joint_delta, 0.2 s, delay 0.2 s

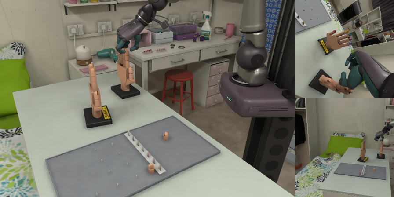R joints -1 9 -10 104 20 28 -64, 558 -53 236, 18 -36 -92, 84 54 -5, 12, tips 17 27 106, 18 64 107, 6 44 73, -10 40 65, -21 39 59. Torso joints 617. Base. Camera 503 921 528, -3 -89 -46, -100 3 0

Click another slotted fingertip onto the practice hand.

R492509608523634550345499t500501500i499502501m500500501r500500501l500500501
